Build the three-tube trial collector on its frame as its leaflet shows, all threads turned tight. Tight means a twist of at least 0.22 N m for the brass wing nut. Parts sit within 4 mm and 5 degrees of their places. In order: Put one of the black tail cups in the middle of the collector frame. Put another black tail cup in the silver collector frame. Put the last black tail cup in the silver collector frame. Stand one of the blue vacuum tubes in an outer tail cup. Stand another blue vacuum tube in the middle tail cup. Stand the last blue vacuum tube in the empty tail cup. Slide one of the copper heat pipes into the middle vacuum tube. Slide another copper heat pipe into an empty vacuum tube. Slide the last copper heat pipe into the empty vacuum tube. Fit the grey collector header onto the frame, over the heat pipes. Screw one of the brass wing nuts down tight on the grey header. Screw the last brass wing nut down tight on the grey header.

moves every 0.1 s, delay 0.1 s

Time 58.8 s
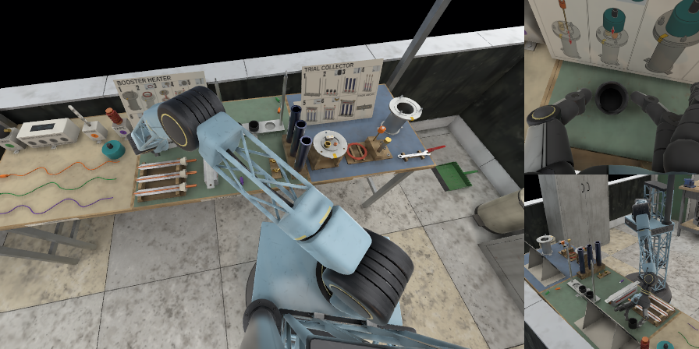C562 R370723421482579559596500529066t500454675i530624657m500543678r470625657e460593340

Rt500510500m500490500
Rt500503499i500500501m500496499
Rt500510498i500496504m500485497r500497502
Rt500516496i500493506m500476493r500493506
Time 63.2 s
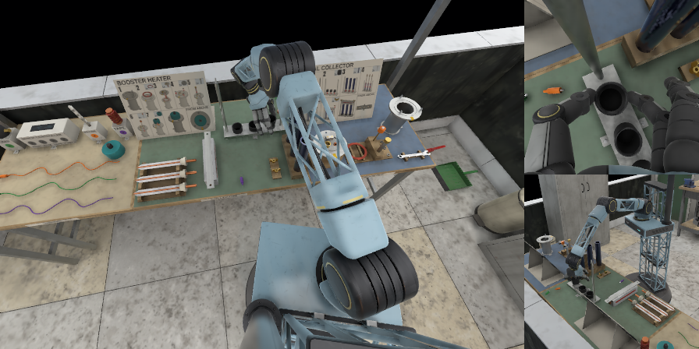C562 R511713453547587485470500405049t500462675i530595676m500535678r470595676e513588375

R500501500
R499508501501499501500
R499515501
R500515501
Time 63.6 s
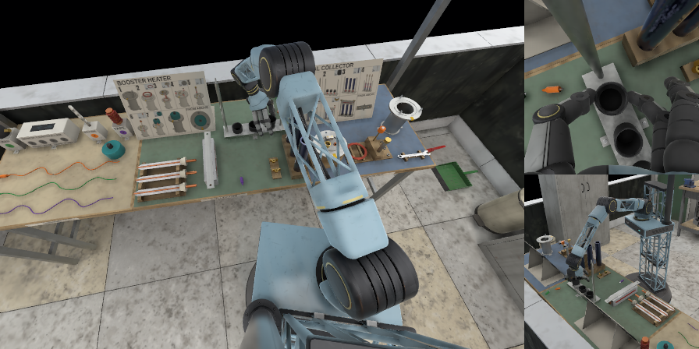C562 R510717454546588486471500404049t500462675i530595676m500535678r470595676e513589375

R500510500500500501500
R502505499
R504503499500500500500
R501505500499500495500
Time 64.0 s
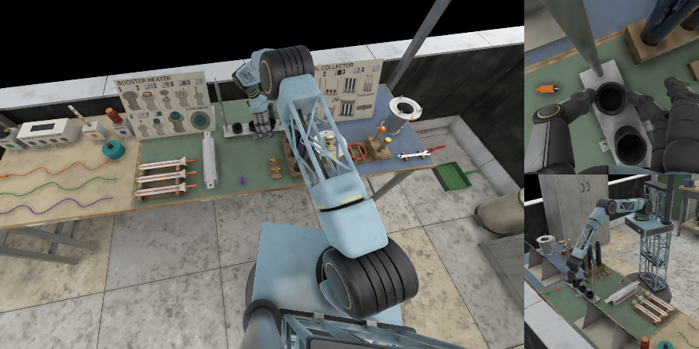C562 R511720454546588486471500404049t500462675i530595676m500535678r470595676e513591376

R496508501497500490500
R494509502497500490500
R496508501498500493500
R499504500
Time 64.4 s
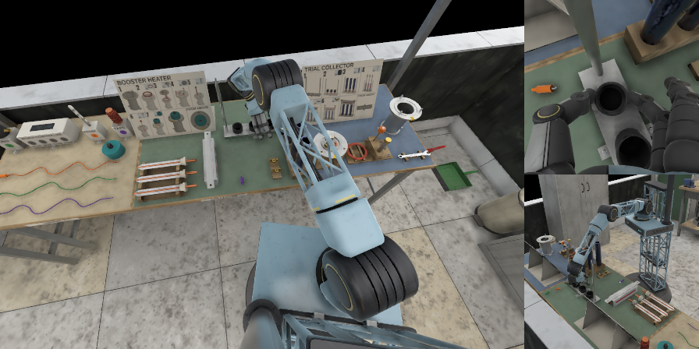C562 R510722454556581483471500404049t500463675i530595676m500535678r470595676e508602376

R499503500500500498500
R500503500
hold
Rt500510498m500485497
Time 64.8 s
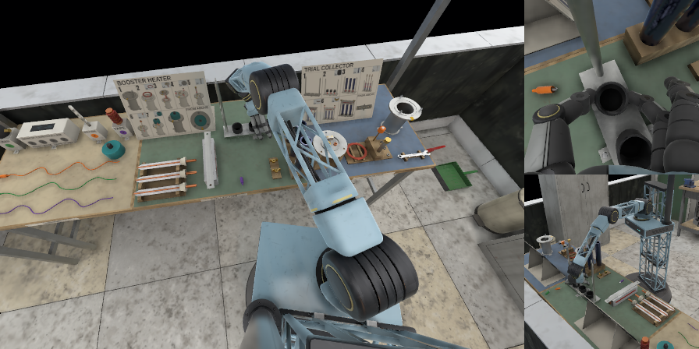C562 R509722454557580483471500404049t500463675i530595676m500535677r470595676e506604376

Rt500503499m500495499
Rt500499500m500500501
Rm500501500
Rt500499500
Rt500499500m500500499
Rt500497500m500502500
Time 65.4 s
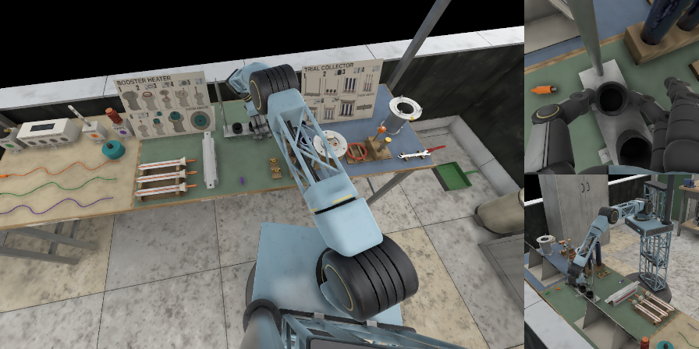C562 R510723454557580483471500404053t500461675i530595676m500537678r470595676e507604376

Rt500496500m500503500
hold
Ri500511494r500511494
Ri500517491r500520489
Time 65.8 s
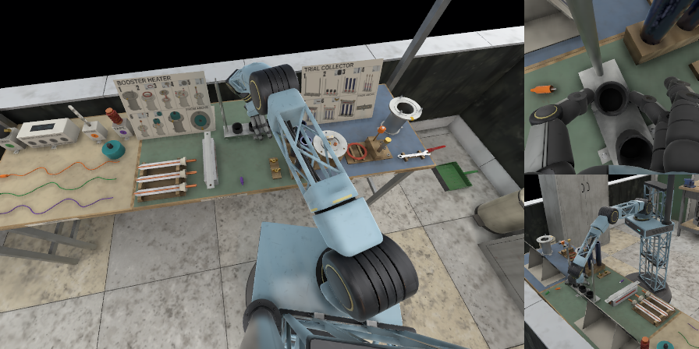C562 R509723454557580483471500404059t500458675i530596676m500540678r470596675e506604376

Ri500519489r500520489
Ri500516489m500501500r500515490
Ri500513490r500512491
Rr500509493
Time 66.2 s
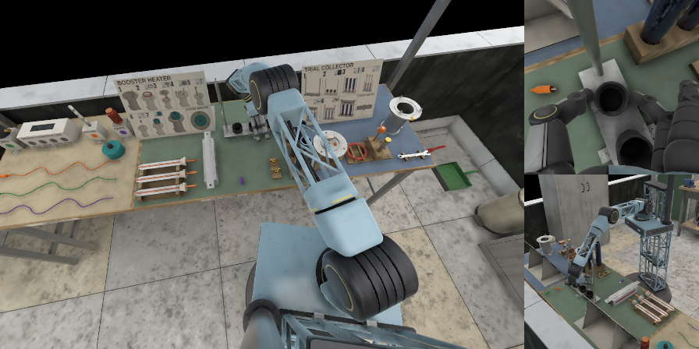C562 R510723454557580483471500404060t500457675i530618663m500540678r470618663e506604376

R499498500t500501500i500507494m500499500r500507494
R496488501t500502500i500503497m500496500r500502498
R493474502t500501500i500502498m500499500r500501499
R494460504t500502500m500497500r500502498
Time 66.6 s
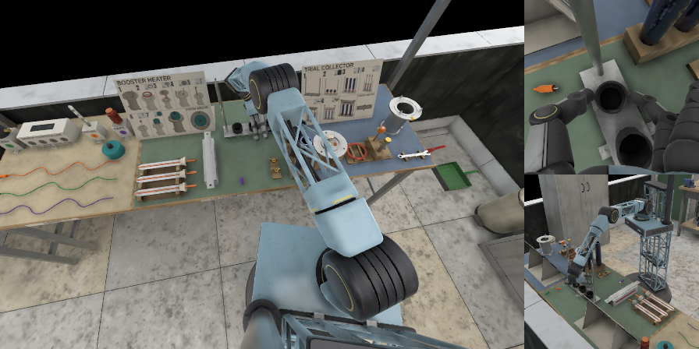C562 R508718454557580483471500404057t500458675i530624658m500538678r470621660e506601376

R496450504t500500501m500501500r500505496
R497442498
R496438488r500503497
R498444476
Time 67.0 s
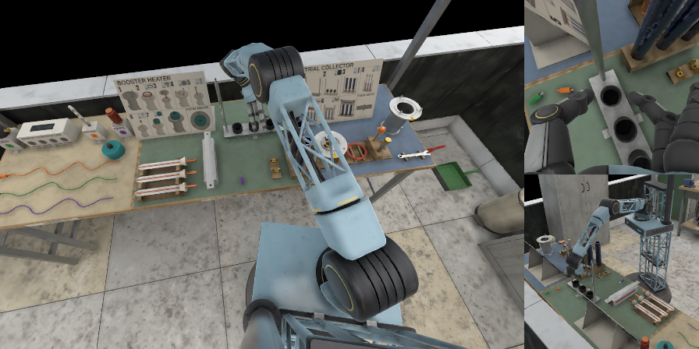C562 R506695453557581483471501404057t500458676i530624657m500539678r470625657e507584371

R500454467499499500500
R504463461499496499500
R507469459500492497500e498445467
R510473457500489496500e498447464
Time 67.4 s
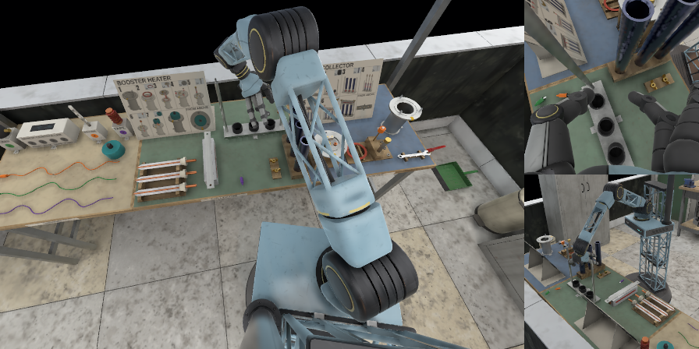C562 R507678438559580488477502403058t500458676i530624657m500539678r470625657e508560360

R513475455500487496500e502448461
R517475453500486497500e505449459
R519475450500485496500
R519475448500484496500
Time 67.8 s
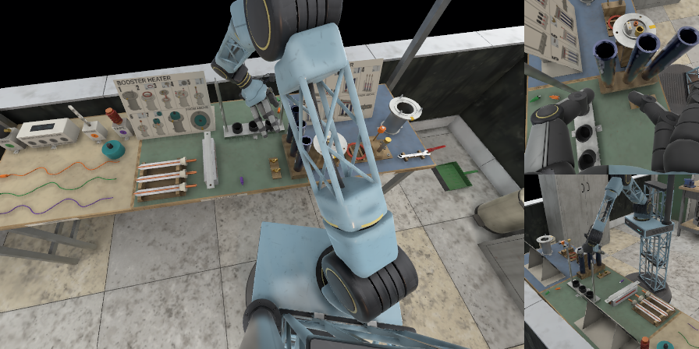C562 R514668419564577501498503400058t500458676i530624657m500539678r470625657e510537342

R522476446500484496500
R525477445499484495500
R527481445499484495500
R529489447499484495500
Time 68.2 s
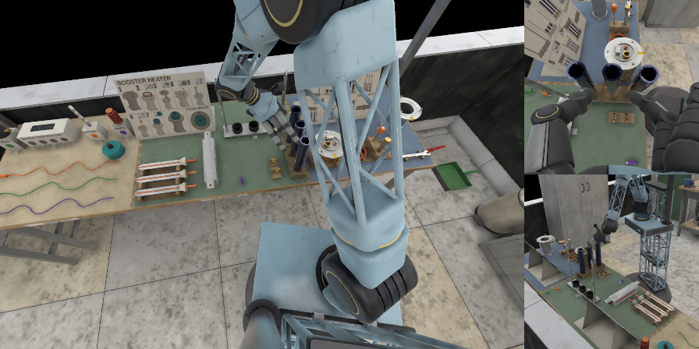C562 R524659396566573518523503403058t500458676i530624657m500539678r470625657e516519321

R530497453499486495500
R525505466499489496500
R517509480499493498500
R509506492
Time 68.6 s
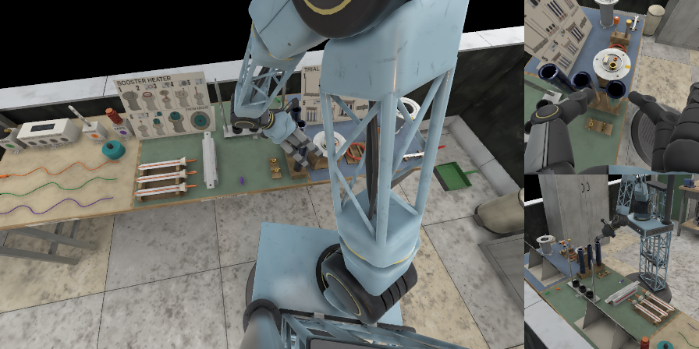C562 R534659381566570529539501408058t500458676i530624657m500539678r470625657e521513310

R503502498
hold
hold
hold
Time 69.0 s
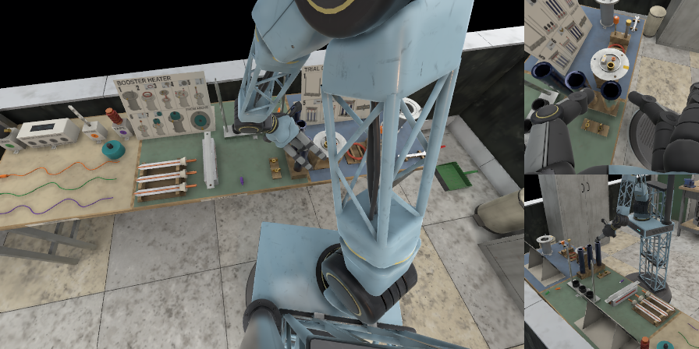C562 R535660381566570529539501408058t500458676i530624657m500539678r470625657e521513310

R504509502499500499500
R507518504
R509524505
R510524504500501500500
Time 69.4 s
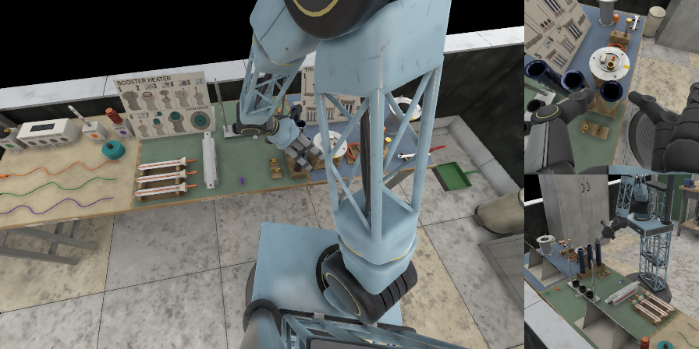C562 R538666382567569528539499408058t500458676i530624657m500539678r470625657e518516316

R509521503
R507518503
R504510501
R502503500
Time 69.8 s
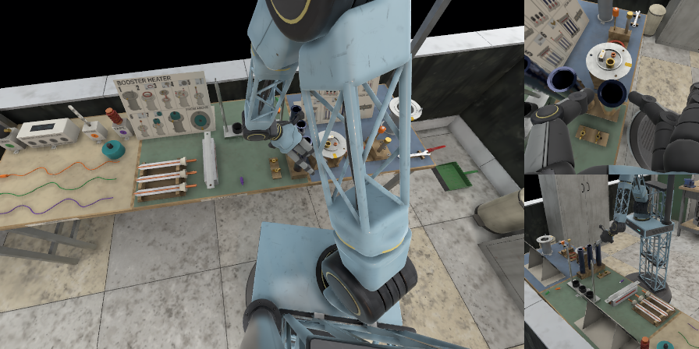C562 R541674383567569527538499408058t500458676i530624657m500539678r470625657e515520322

hold
hold
Rt500502500m500499501
Rt500506499m500495500
R500500500t500509499m500492500
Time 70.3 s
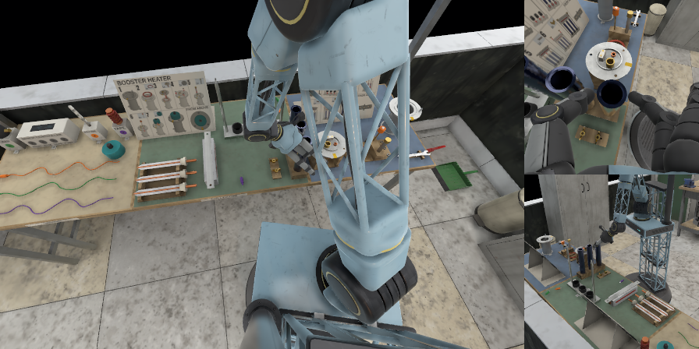C562 R541674383567569527538500408055t500459676i530624657m500538678r470625657e515520322

Rt500506500m500495500
Rt500505500m500495500
Rt500505500m500495500
Rt500504499i500499501m500494499r500499501
Rt500511497i500494505m500483495r500493506
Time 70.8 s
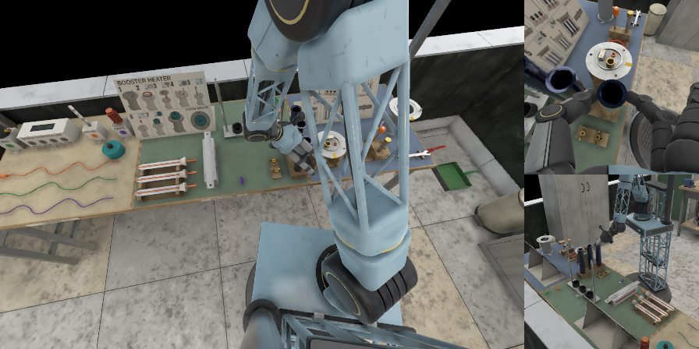C562 R541674383567569527539500408043t500466676i530624657m500532678r470625657e515520322

Rt500517494i500493506m500473490
Rt500516495i500493506m500475491r500493506
Ri500492506m500475492r500492506
Rt500515496i500492506m500476493r500492506
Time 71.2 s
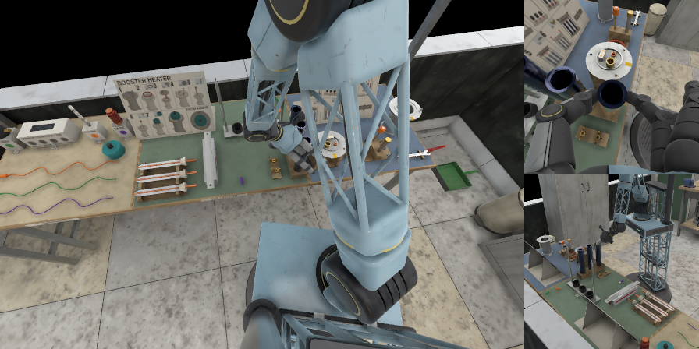C562 R541674383567569527539500408040t500467675i530618663m500531677r470618663e515520322

Ri500492506r500492506
R500498500t500514496i500492505m500477493r500492505
R500488500i500492505r500492505
R500477500m500478493r500492505
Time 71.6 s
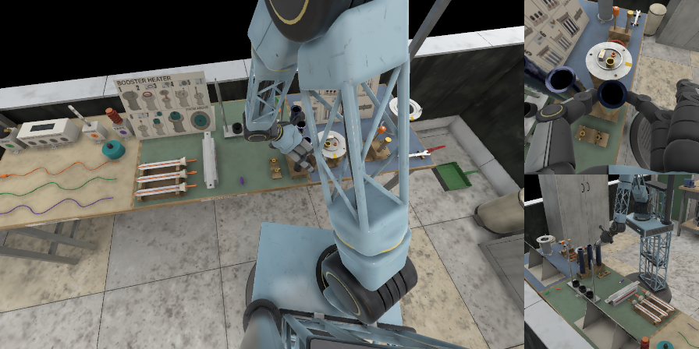C562 R541673383567569527539499408040t500467675i530608670m500531678r470608670e516519321

R500469499t500513497i500494503r500492504
R499468499i500495503r500494503
R491471498i500495502m500479494
R480476498i500496502r500496502
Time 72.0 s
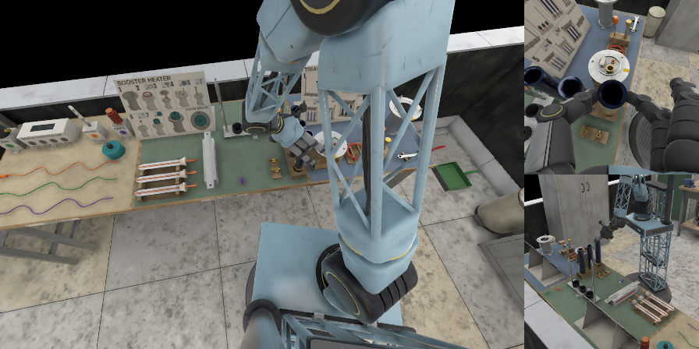C562 R540661383566569528539500408040t500467675i530601674m500531678r470599674e522513311

R464482506
R453488518i500496502m500480494r500496502
R453495533t500512497
R462499545e478520526
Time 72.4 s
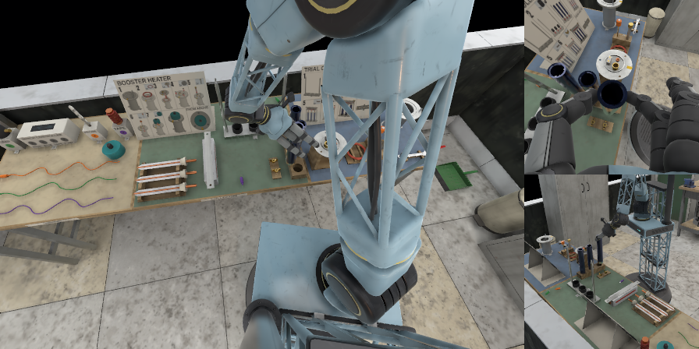C562 R524654388567569527539499408040t500467676i530597676m500531678r470596676e518515313

R473502555e481523530
R482503560500499500500i500499500m500481494r500499500e485524532
R488503562500499500500
R491503563
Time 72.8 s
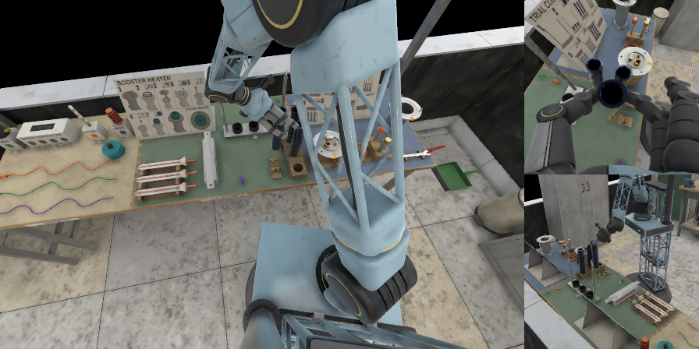C562 R514655411567569526538498408040t500467676i530595677m500531678r470595677e511525327

R492503563
R493503562
R495503559
R496504554
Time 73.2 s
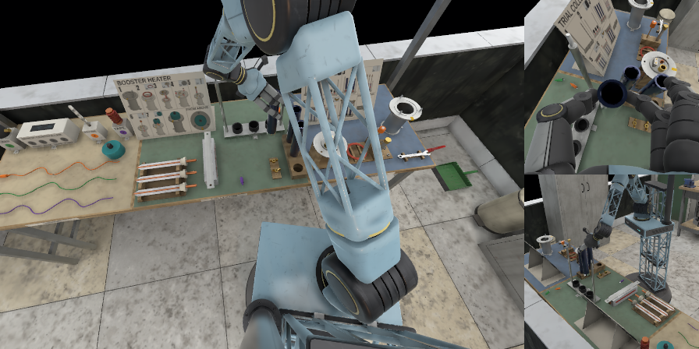C562 R510656436567570526538498408040t500467676i530594676m500531678r470594676e508538341

R498504543
R499504531501499500500
R501502516
hold
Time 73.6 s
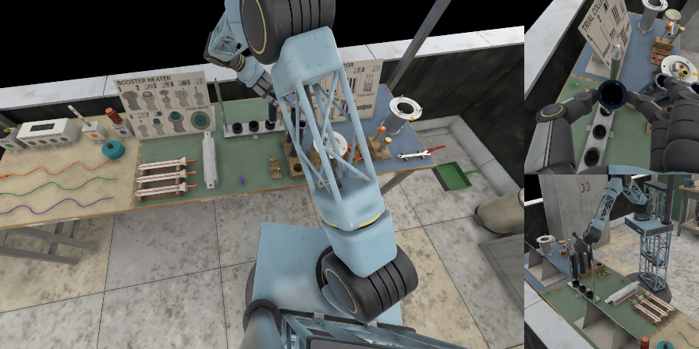C562 R509658453567570526538498408040t500467676i530594676m500531678r470594676e507547349

hold
hold
R499506500
R498513499
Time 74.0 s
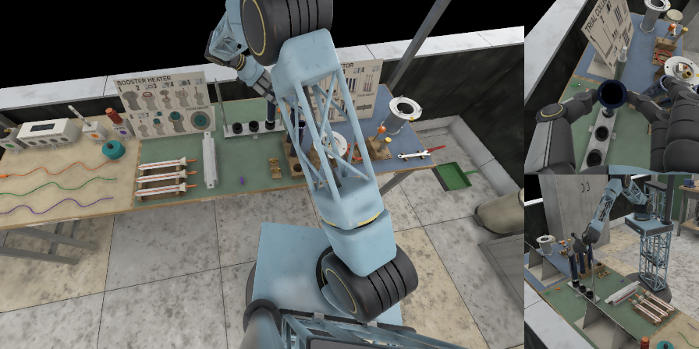C562 R509659453567569527539499408040t500467676i530594676m500531678r470594676e507547350

R499516499501499500500
R500514499
R500515499
R500519500
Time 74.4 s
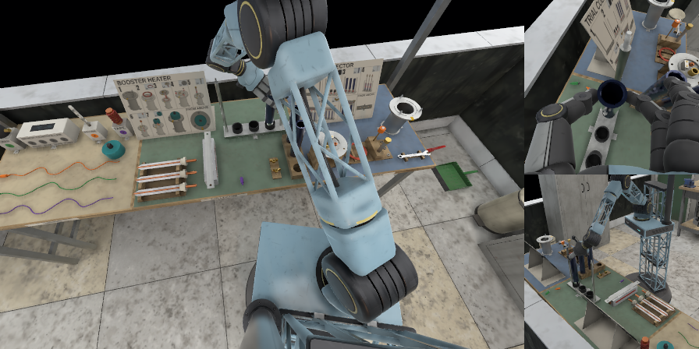C562 R508665453567569528539499408040t500467676i530594676m500531678r470594676e505550351

R500520500
R500518500
R500510499
hold
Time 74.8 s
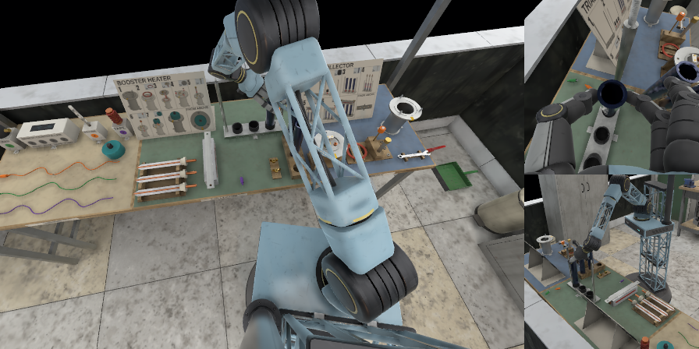C562 R508673453567569528539499408040t500467676i530594676m500531678r470594676e504554353

hold
R501501500
Rt500509498m500485496
Rt500503499m500495499
Rt500499500m500501500
hold
Rt500499500
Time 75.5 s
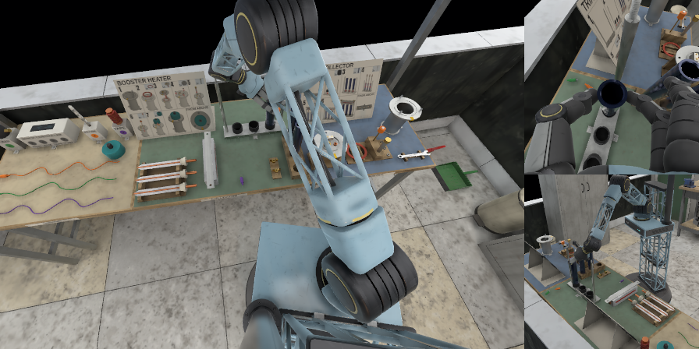C562 R508673453566569528540499408044t500466676i530594676m500533678r470594676e504554353

Rt500499500m500501500
Rt500497500m500503500
Rt500496500m500504500
Rm500503500
Ri500507497m500501500r500507497
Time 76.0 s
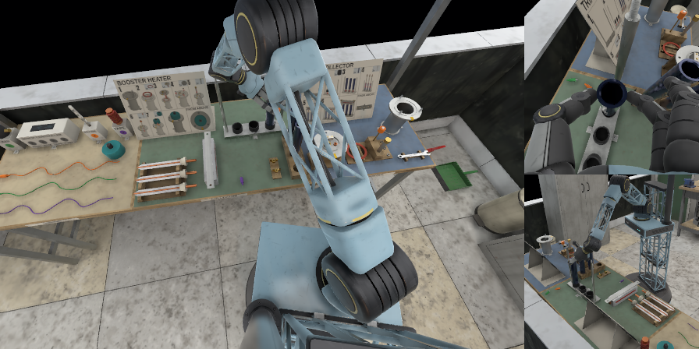C562 R508673453566569528540499408050t500463676i530594676m500536678r470594676e504554353

Ri500517491r500517491
Ri500520488r500520488
Ri500519487r500519487
Ri500515489r500515489
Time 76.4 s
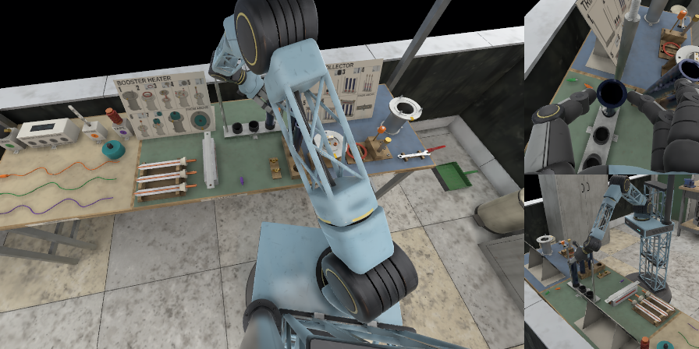C562 R508673453566569528540499408051t500462676i530613666m500536678r470613666e504554353

Ri500510492r500510492
R500498499t500498500i500506495m500502500r500506495
R496489498t500497500i500503497m500503500r500503497
R492478495r500502498
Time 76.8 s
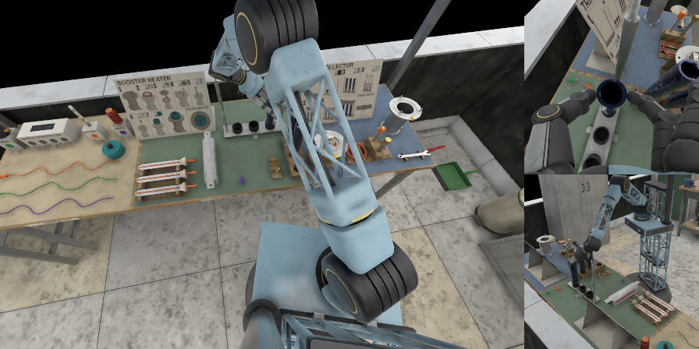C562 R508672453567569528540499408054t500461676i530623658m500538678r470623658e504553353

R494470488500498500500
R499469479500496500500
R509472468500493500500
R516477460500491500500
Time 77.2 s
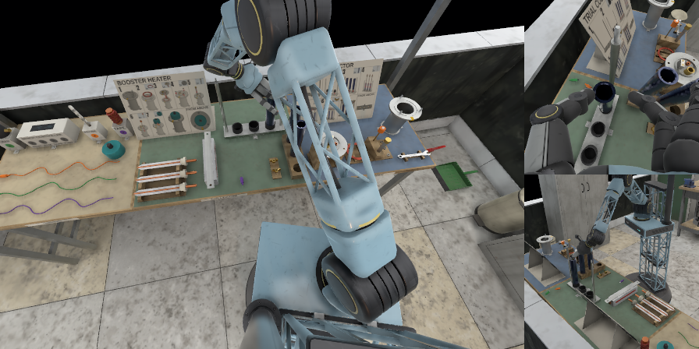C562 R507660444565569532545500411057t500459676i530624657m500539678r470624657e507540343

R522481454499489500500
R525483451499488500500
R528487449500488500500
R531495446500486501500
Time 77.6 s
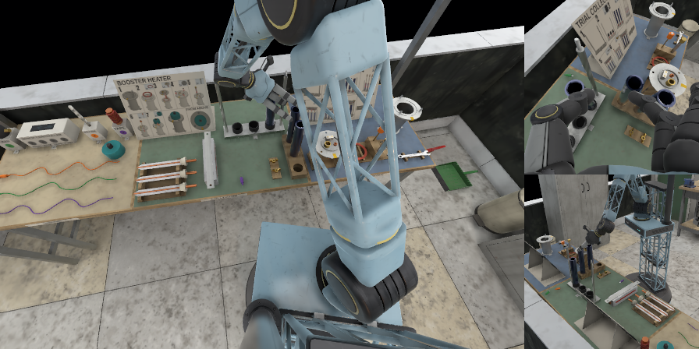C562 R517653425558569544560500420057t500459676i530624657m500539678r470624657e516522325

R534504446500485501500
R535512450499485500500
R530516458499487500500
R523516469499491500500
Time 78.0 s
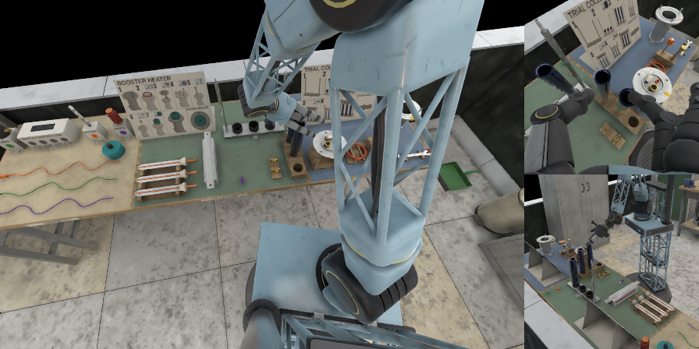C562 R531657404546569556576501436057t500459676i530624657m500539678r470624657e525511310

R515512480499494500500
R507506491
hold
hold
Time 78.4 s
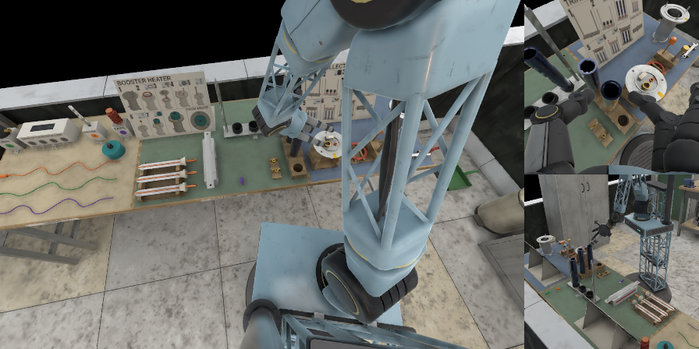C562 R534660399543570558580500440057t500459676i530624657m500539678r470624657e527510308

R503509504
R505519507
R506525509
R506524509
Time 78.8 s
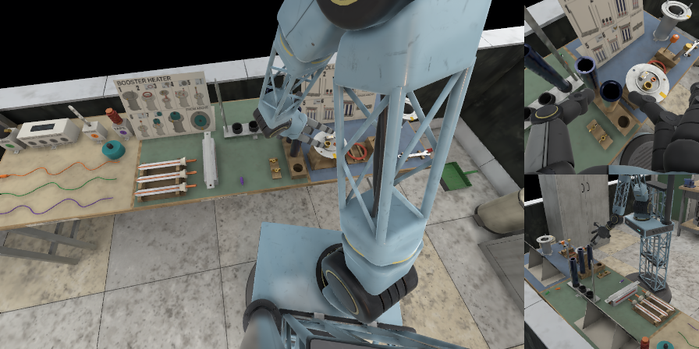C562 R536666401543570557580500440057t500459676i530624657m500539678r470624657e524514315

R506521507
R504518506
R502510503
R501503501
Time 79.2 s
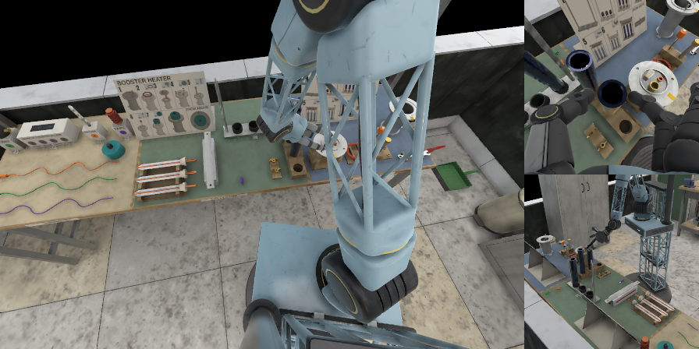C562 R538674404543570557580500439057t500459676i530624657m500539678r470624657e521519322

hold
hold
Rt500501500m500498500
Rt500505500m500495500
Rt500508500m500492500
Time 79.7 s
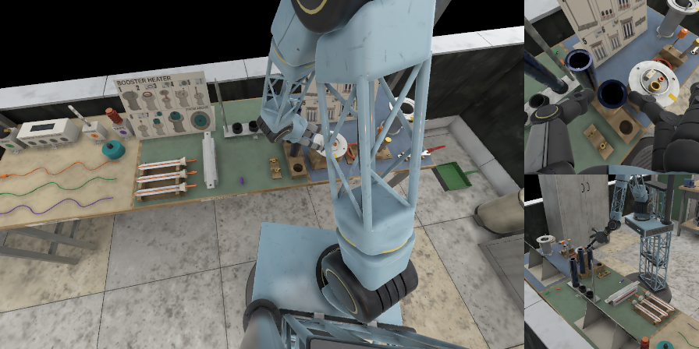C562 R538674404543570557580500440056t500459676i530624657m500539678r470624657e521519323

Rt500501500m500499500
Rt500506499i500498502m500491498r500498502
Rt500501500i500501500m500499500r500501500
Rt500504500m500496500
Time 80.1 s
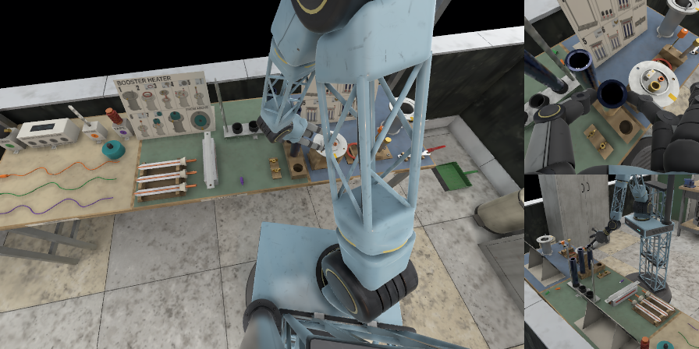C562 R538674404543570557580500440044t500464675i530624657m500532677r470624657e521519322

Rt500504499i500499501m500494499r500499501
Rt500512497i500494505m500481494r500494505
Rt500518494i500493506m500470489r500493506
Rt500519495i500492506r500492506
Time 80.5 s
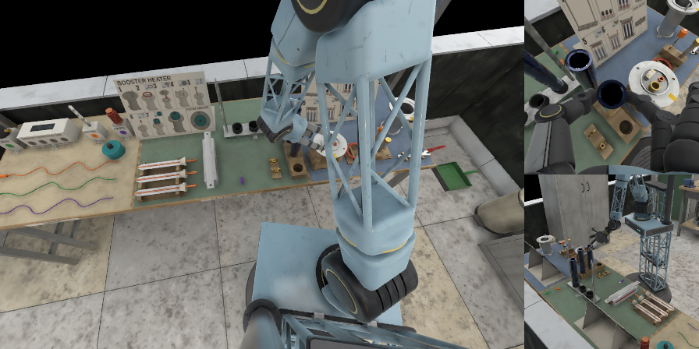C562 R538674404543570557580500440041t500466675i530621660m500530677r470621660e521519322

Rt500519494i500492506r500492506
Rt500519495i500492506m500472491r500492506
Ri500492505m500473491r500492505
Rt500518495i500492505r500492505
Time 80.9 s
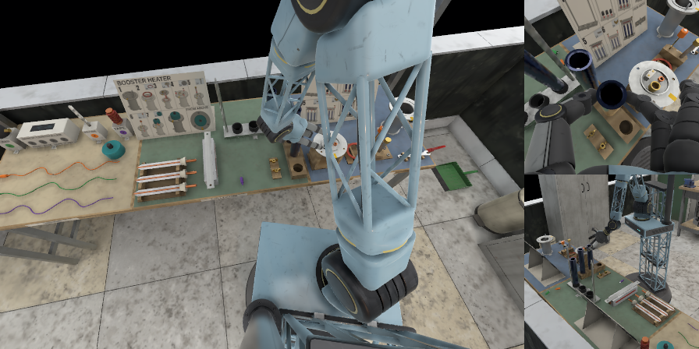C562 R538674404543570557580500440040t500467675i530611667m500530677r470612667e521519323

R500498500t500517495i500492505m500474491r500492505
R500487500i500492505m500474492r500492505
R500474500500500499500t500516496i500492505m500475492r500492505
R501466499i500492504r500492504
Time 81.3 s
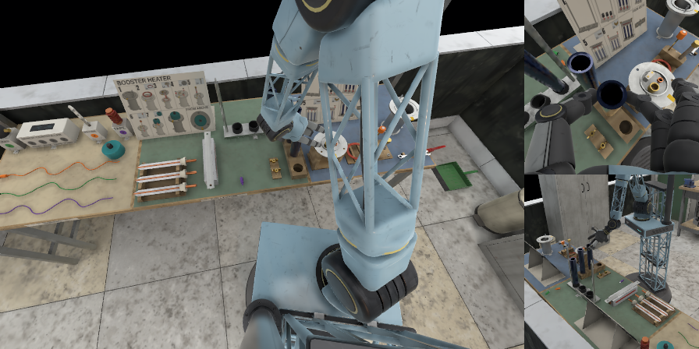C562 R538669404544569557580500440041t500467675i530602673m500531677r470602673e523516318

R498464499
R483470499
R467477500i500497501m500476492r500497501
R452486513
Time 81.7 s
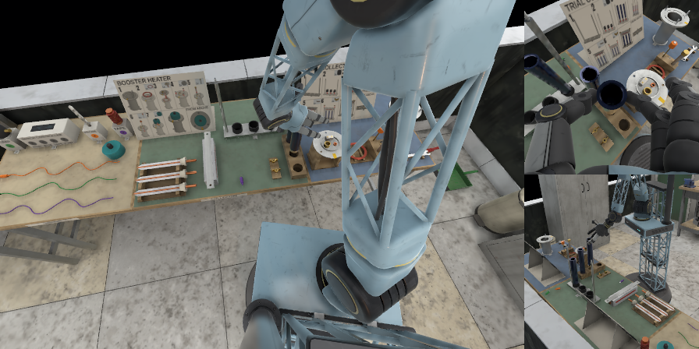C562 R531656404544569557580500440041t500467675i530596676m500531677r470596676e526510308

R446493529t500515496
R446499542499500500500
R450502548m500476493
R454502551
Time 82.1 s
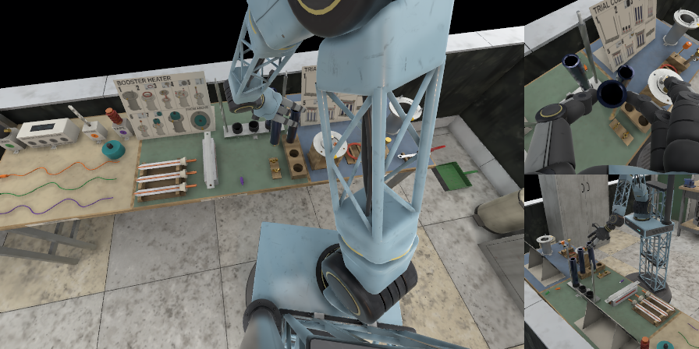C562 R509655419544570556579498439041t500467675i530594676m500531677r470595676e518517318

R455502552
R458503551501499501500
R463503549
R474504541t500514496m500478493
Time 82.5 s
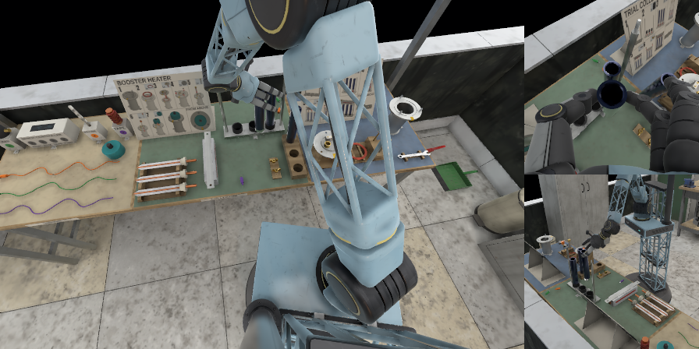C562 R492656440544570556579498439041t500467675i530594676m500531678r470595676e509529332

R485504531
R495502517
R500500506
hold
